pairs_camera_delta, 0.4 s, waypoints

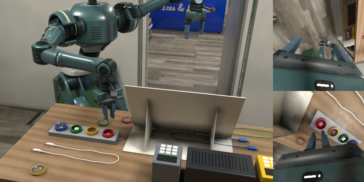R -112 102 1203, 0 91 42, -84 23 -50, 19. L 298 -293 1530, -1 90 43, -73 29 -62, 110. Base. Camera 1492, 1 -90 -43

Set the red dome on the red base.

R: position x=+58 y=-46 z=+100 rotation rx=-5.7 ry=+2.0 rz=-2.9 grip=+45 | L: position x=+0 y=+0 z=+0 | base forward=+0 left=+0 turn_left=+0.0
